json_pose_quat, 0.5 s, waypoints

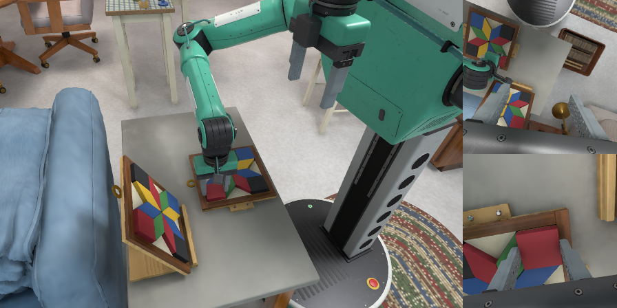R 474 -108 39, 1 0 -100, 98 -19 1, 53. L 391 79 464, 0 -1 -100, 0 100 -1, 79. Camera 712 411 724, -35 -63 -69, -90 44 5
{"right": {"position": [0.474, -0.108, 0.039], "rotation": [0.004, 0.771, 0.637, 0.001], "gripper": 0.053}, "left": {"position": [0.391, 0.079, 0.464], "rotation": [0.002, -0.001, 1.000, -0.005], "gripper": 0.079}}

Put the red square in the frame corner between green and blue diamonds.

{"right": {"position": [0.474, -0.108, 0.040], "gripper": 0.068}}
